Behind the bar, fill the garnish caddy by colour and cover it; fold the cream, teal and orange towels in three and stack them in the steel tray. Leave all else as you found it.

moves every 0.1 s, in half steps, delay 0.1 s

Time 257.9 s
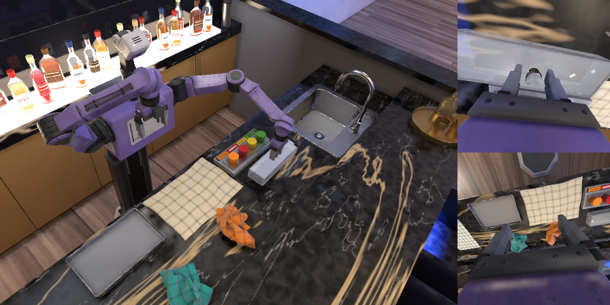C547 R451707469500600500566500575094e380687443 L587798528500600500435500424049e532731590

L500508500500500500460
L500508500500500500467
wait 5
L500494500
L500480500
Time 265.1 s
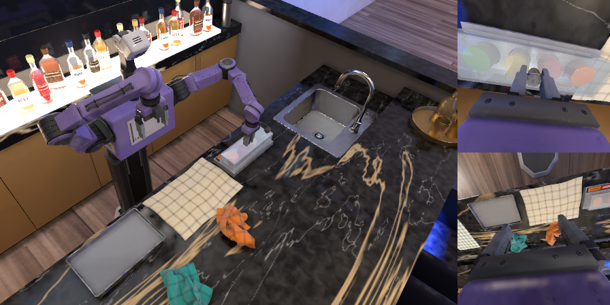C547 R451707469500600500566500575094e379687443 L552791542500600500433500426045e521734620

hold
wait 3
L500488500
L500474500
L500456500
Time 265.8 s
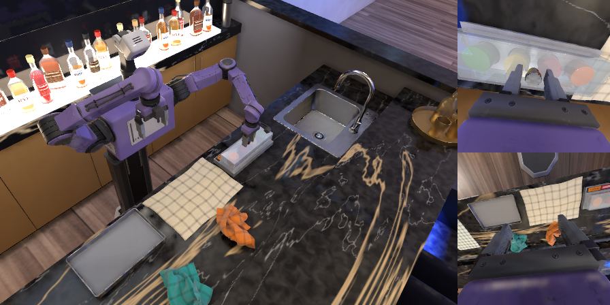C547 R451707469500600500566500575094e380687443 L552791542500600500433500426045e521734620

L498446499
L498442499
L498446499
L500456500
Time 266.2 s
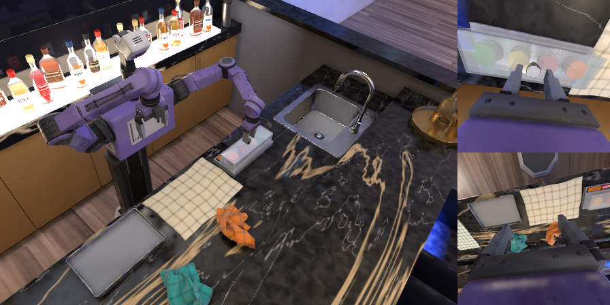C547 R451707469500600500566500575094e380687443 L552782542500600500433500426045e521732620

L500468500
L500482500
L500492500
hold
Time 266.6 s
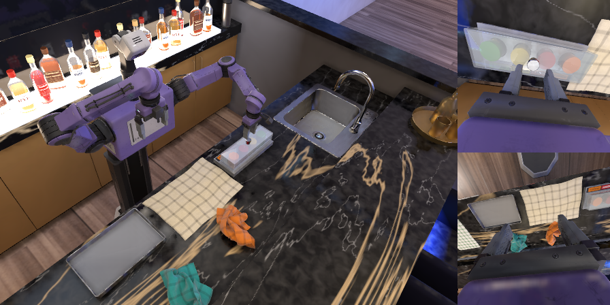C547 R451707469500600500566500575094e379687443 L552777542500600500433500426045e521730620

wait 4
L500500500
hold
hold
B496500500
L500500500 B483500500
B469500500
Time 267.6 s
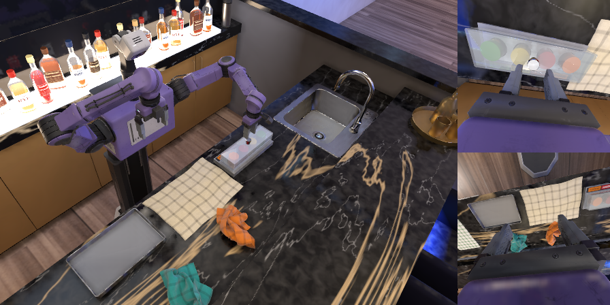C547 R451707469500600500566500575094e379687443 L552777542499600501433500426045e520730620

B461500500
B465500500
B479500500
hold
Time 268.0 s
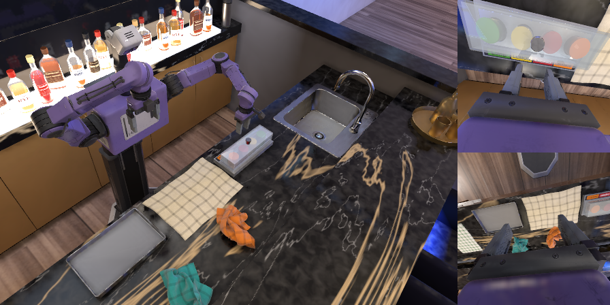C547 R440706478500600500566500575094e370687452 L541776552500600500433500426045e511730628

hold
hold
hold
hold
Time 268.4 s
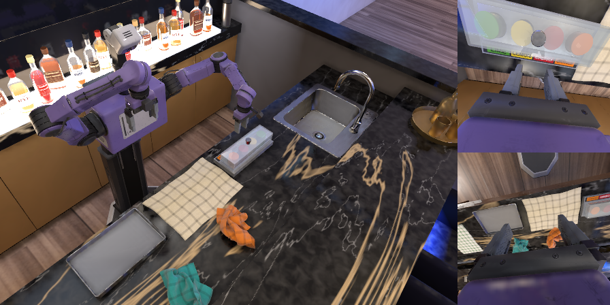C547 R441707477500600500566500575094e368687453 L542777551499600501433500426045e509730629

hold
hold
hold
hold
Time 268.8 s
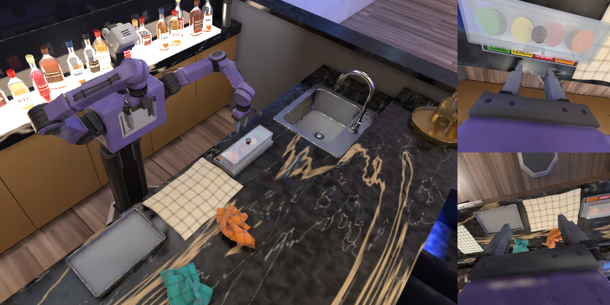C547 R439707479500600500566500575094e368687453 L540776553500600500433500426045e509730629

hold
hold
R499504506500508500500 L497496497
R508512506500518500497 L501494487
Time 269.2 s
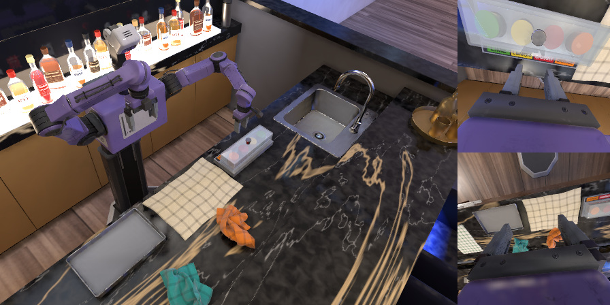C547 R440707478500600500566500575094e368687453 L540777552499600500433500426045e509730629

R518522508500530500500 L506492476
R524526511500538500500 L509492471500498500497
R524530515500544500497 L506490468
R522530519500546500495 L504490467
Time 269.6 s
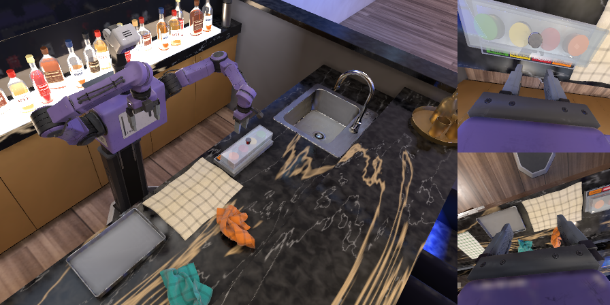C547 R443710480500600500578500563088e371688451 L541775549499600501434500425042e511727626

R522532519500546500500 L504490467
R525532518500546500500 L504492467
R526534516500546500500 L504494467
R525534518500546500495 L504494467
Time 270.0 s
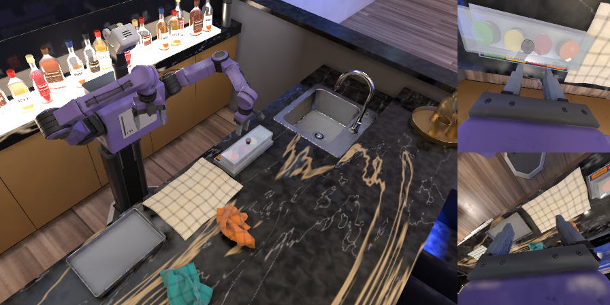C547 R446715483500600500590500543086e375689451 L542774544500600501434500425042e512725622

R525534518500546500500 L504494467498500499500
R524534520501546498500 L501494468
R524536520501546498500 L501496468
R524536520501546498496 L501496468
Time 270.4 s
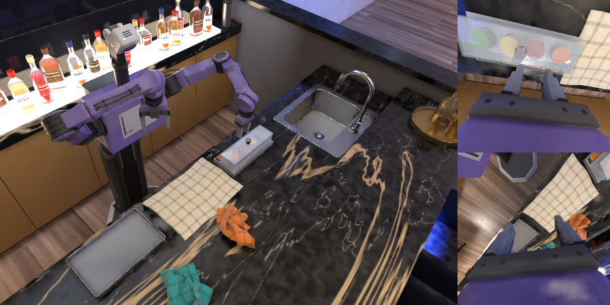C547 R450721486500600500598501517081e379691450 L543773538500600500434500425042e514723617

R527538519500546500500 L502498466500498500500
R527536519500546500497 L502498466500498500497
R526538521500546500500 L502500466
R526538521500546500500 L502498466
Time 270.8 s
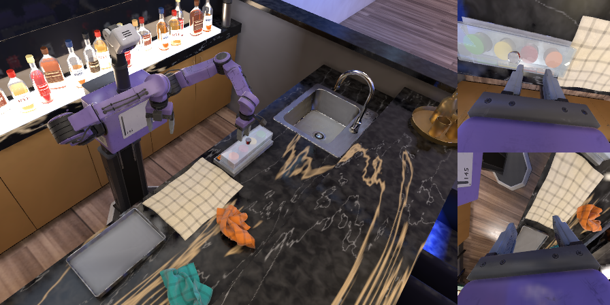C547 R455727489500600500600500490074e384693449 L543773533500600500434500425039e515721612

R526540521500546500500 L501498468
R526538521500546500495 L500498467
R526540521500546500500 L500500467
R526540521501546498500 L500500467
